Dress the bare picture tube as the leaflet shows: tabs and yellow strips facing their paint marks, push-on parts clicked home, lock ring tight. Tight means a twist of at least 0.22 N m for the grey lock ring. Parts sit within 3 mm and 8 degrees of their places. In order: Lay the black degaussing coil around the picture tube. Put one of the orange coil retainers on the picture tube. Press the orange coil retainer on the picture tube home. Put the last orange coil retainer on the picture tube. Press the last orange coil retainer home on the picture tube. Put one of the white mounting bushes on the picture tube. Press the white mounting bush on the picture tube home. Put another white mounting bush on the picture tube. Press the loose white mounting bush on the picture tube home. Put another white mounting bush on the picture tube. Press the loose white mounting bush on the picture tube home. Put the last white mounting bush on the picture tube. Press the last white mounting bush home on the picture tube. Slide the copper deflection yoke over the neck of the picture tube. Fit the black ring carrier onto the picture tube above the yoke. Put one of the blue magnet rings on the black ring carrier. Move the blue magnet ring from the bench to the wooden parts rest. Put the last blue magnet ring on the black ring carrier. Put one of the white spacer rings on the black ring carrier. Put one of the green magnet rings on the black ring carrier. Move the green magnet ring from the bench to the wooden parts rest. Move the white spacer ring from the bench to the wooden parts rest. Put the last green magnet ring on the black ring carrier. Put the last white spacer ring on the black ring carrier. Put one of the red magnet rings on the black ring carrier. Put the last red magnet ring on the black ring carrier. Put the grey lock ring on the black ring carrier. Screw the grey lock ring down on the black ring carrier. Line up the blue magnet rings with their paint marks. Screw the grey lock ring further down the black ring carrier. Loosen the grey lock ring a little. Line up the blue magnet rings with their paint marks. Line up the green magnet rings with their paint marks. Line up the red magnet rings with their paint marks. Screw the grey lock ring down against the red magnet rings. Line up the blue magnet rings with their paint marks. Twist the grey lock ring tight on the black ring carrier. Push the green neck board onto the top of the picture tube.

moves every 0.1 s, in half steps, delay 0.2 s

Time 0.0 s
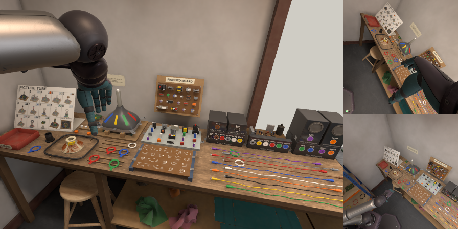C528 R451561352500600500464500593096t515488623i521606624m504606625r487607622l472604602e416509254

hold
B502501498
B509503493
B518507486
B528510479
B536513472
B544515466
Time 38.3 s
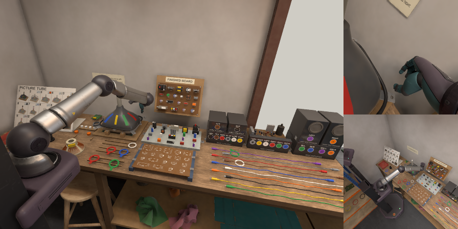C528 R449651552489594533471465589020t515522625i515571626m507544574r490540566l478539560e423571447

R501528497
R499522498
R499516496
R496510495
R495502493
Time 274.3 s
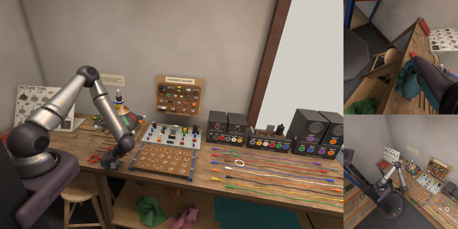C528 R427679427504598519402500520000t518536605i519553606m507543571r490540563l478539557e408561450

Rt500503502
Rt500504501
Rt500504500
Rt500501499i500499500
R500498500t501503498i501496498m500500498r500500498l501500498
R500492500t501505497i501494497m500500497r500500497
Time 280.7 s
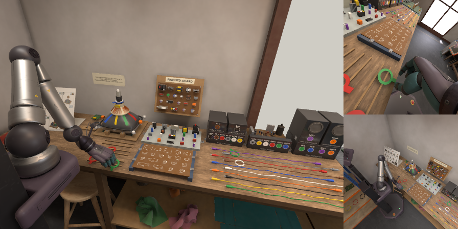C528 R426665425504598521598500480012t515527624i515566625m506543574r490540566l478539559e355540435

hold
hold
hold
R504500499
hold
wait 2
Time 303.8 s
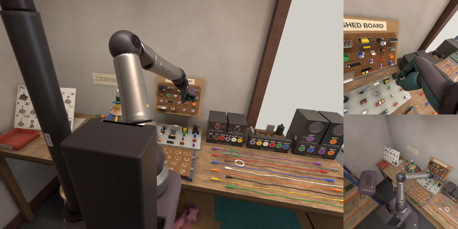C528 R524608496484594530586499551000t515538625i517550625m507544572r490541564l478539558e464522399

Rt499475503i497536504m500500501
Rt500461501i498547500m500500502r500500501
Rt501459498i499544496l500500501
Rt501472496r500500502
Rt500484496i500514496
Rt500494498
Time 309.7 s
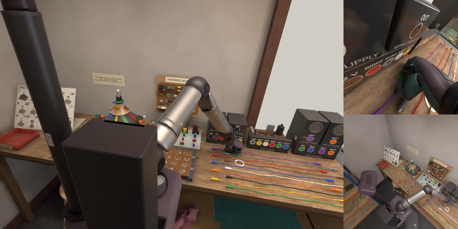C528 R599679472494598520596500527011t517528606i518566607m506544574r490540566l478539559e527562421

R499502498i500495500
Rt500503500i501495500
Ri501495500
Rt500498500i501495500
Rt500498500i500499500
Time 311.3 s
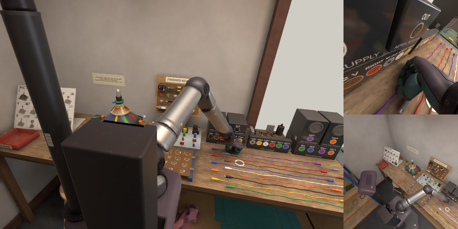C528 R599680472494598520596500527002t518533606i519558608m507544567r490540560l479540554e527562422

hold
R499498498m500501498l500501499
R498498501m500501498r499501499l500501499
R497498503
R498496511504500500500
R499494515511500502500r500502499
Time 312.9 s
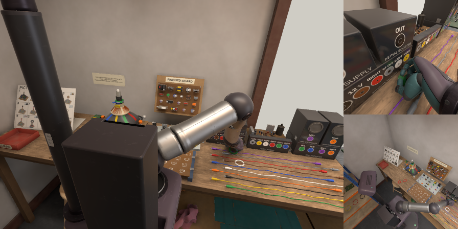C528 R598673478483579559596501527003t518533606i519558607m507545564r490543557l478541552e562569382

R501472497548500514500t500506497i501493497
R501474497546500512500
R501476497541500512500
R502482499531500509500
R501488497
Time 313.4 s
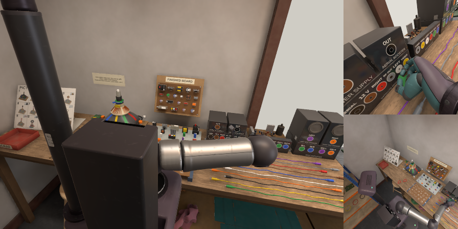C528 R598667479476555580596501528003t518533607i518558608m507545563r490543556l478542551e571594355

R499494498t499505497i501494497
R497498499504500500500t500503498i501496498
Rt500502499i501496499m500500502r500499501l501499501
Rr500499502l501499502
Rm500499503
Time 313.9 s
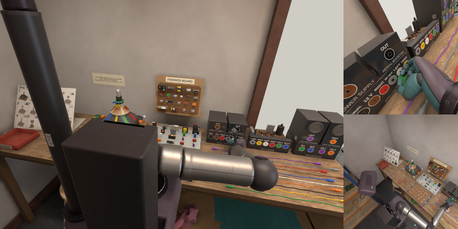C528 R599666479475547585596501528003t518533607i519558608m507545563r490543556l478542551e570604349

R497490499r500499502l500499502
R497480499
R499464496
R496452491
R483444485497496499500
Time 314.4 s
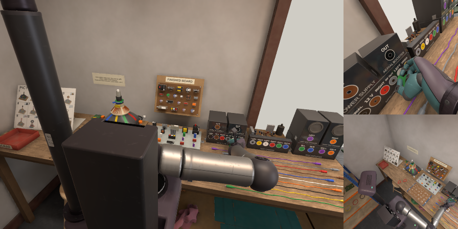C528 R599664479475547585596501528002t518533607i519557609m507544566r490541559l478540554e570602349

R459444482494488496500
R427448479489476489500
R399452477481466479500
R372458474472460466500t499503498i500496498
R351460474462458451500t500504497r500501499l501501499
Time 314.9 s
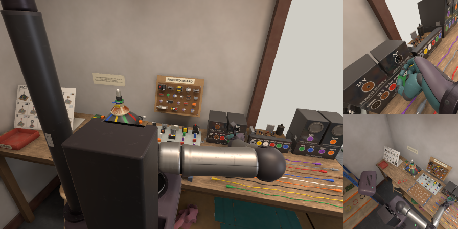C528 R590654476470552580593498537002t518533607i519557609m507544566r490541559l478540554e570587347

R338468475455462438500i501495497m500501498e425280611
R334474476447466430500t500505497i501494496r500501498l500501498e379268652
R338478475444470432500t500506497i501493496m500501498e336282670
R342480475441470437500m500500498r499501498e305310666
R345480476442468445500e296350637
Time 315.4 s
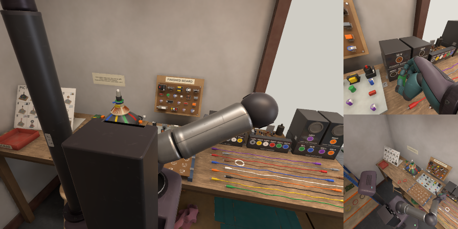C528 R559650471479584551575481563003t518533607i518558608m507545564r490543557l478541552e555547368

R346482478446462459500m500500499e305386601
R344488479447456473500e316412573
R339492478449446490500
R336496480451436500500
R333500479457426510500
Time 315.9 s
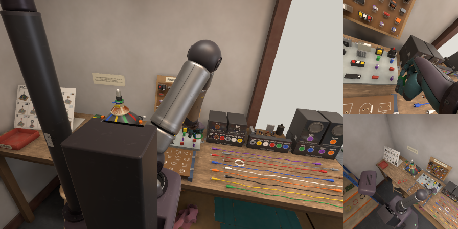C528 R529648466495599512551492586003t517533607i518558608m507545563r489543556l478541551e519523390

R332504477462418517500
R334510474468410523500
R333514472473404525500
R335518472483400528500
R335522472490398530500
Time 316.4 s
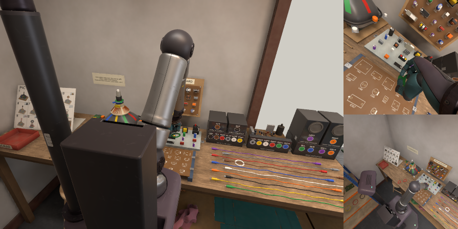C528 R495649461488597481497519598003t517533607i518558608m507545563r489543556l478541551e506521395

R334528470499396530500e565572563
R334534470505396530500e557584575
R338542468513398527500e541594585
R341548467518402525500e522600590
R352556467521410520500e499598591
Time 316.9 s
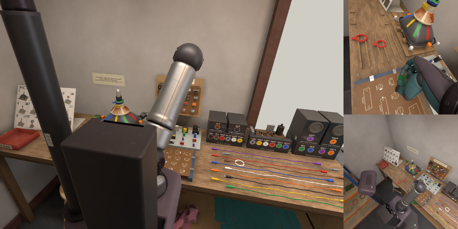C528 R462655455489595470431514571003t517533607i518558608m507545563r489543556l478541551e516534407

R366560468520420514500e475592585
R388562470518436508500e462580575
R409558475515452505500
R442542484511470502500
R470524490t500505497i501494496l500501499
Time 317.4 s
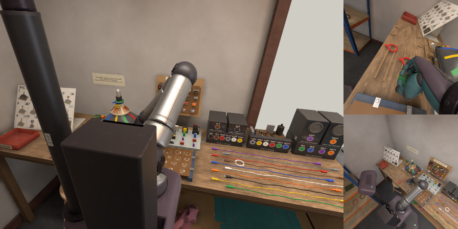C528 R437667450495597477404501526003t517533607i518558608m507545563r489543556l478541551e512550423

Rt500503498i501496497
Rt500502499i501496498m500500502r500499501l501500501
Rr500499502l501499502
Rm500499503
Rt500502498r500499502l501499502
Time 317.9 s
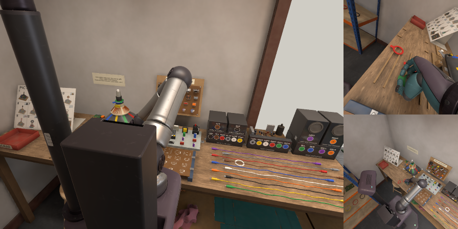C528 R433671449496598479402500520003t517533607i519558608m507545564r490542557l478542552e510554426

hold
hold
R504498499
hold
hold
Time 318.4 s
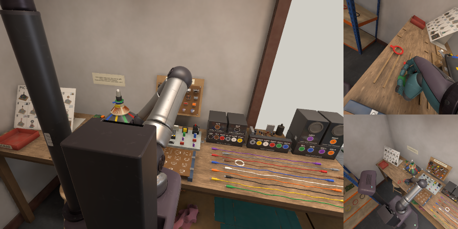C528 R433671449496598479402500520002t517533607i519558608m507544566r490542559l479540554e510554426

hold
hold
R498500501500512500500
R497504503502520499500
R499514503502520499500
R501524502
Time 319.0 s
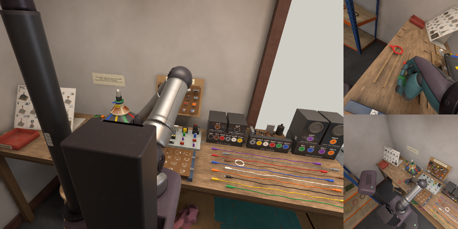C528 R433671450495598480403500524002t517533607i519558608m507544566r490542559l479540554e511553426

R500528500
R500526500
R499520498
R501514497
R501510497
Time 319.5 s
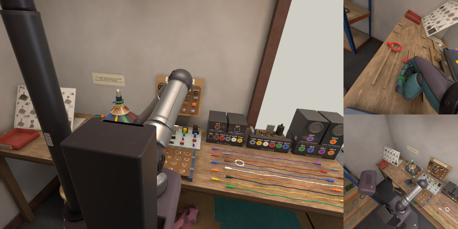C528 R433676450494598481404500529002t517533607i519558608m507544566r490542559l479540554e511557427

hold
R502504499
hold
hold
hold
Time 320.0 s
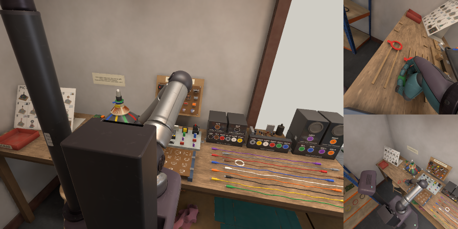C528 R433677450494598481404500529002t517533607i519558608m507544566r490542559l479540554e511559428

Rt500502499i500497499m500500501
R501500497t500501500i500499500m500500501
Rt500499500i500501500m500500499
R501498497t500496500i500503500m500500499
R501492497t500494500i500506500
R501484497t500496500i499507500m500500504r500500502l500500502
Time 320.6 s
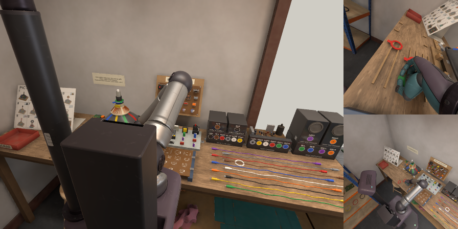C528 R433677450494598481404500529003t517533607i518558609m507544566r490542559l479540554e511559428

R501472497i499505499m500500506r500501503
R504460499m500500506r500500503
R518448497502502499500m500500504l500500502
R538440498502504499500t500505500i500496500m500500503r500498504l501499504
R565440496502506499500t500503499i500497499l501499503
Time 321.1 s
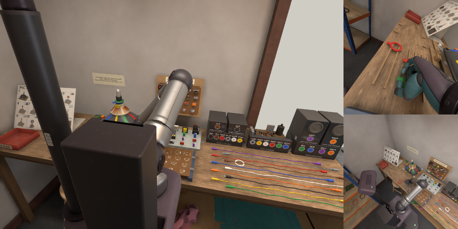C528 R433673450494598481404500529011t517528607i517565608m507544572r490542562l478540556e512554426

R588442496503508501500t500504500i500496500
R611450494504510499500t500501499i500499499
R628456493506510498500t500501500i500499500
R643466492506510498500t500500499i500498499
R655474490504510499500t500501500i500499500e579472411
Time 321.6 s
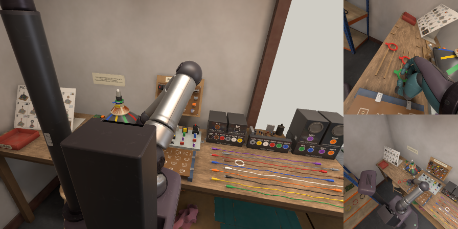C528 R448662450494598483406500534005t517532606i518562607m507544574r490540566l479539559e523544413

R663484489504512499500i500498500e575480411
R669490488504512499500t500500501i500501501
R671496488506512498500i500500501
R672500489506510498500
R672504489505510496500
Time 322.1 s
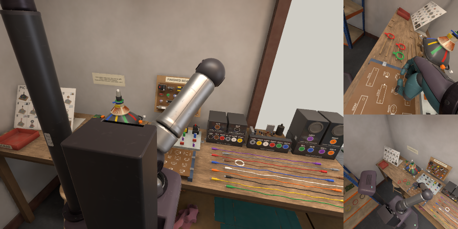C528 R479658448494599487409500541004t517533606i518561608m507544574r490540566l479539559e538540395

R671508488503512497500
R671512488503512497500
R671514488504512499500
R671516488505512496500
R671516488505512496500
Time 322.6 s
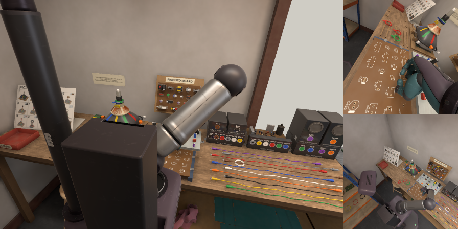C528 R513659445495599491412500548005t517533607i518561608m507544574r490540566l479539559e549543380

R669516488505512496500e535536467
R669518488505510496500
R669518488505510496500
R668520486505510496500
R668520486505512496500
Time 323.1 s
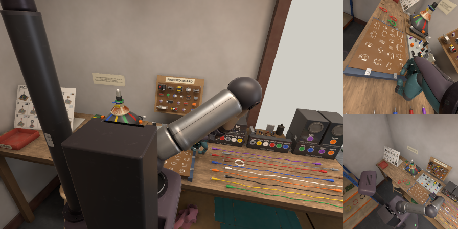C528 R547663443496600494417500555005t517532607i518561608m507544574r490540566l479539559e557551373

R667520487505512496500
R663520489505512496500
R655518490505512496500
R643518488502512495500
R631514488502510495500
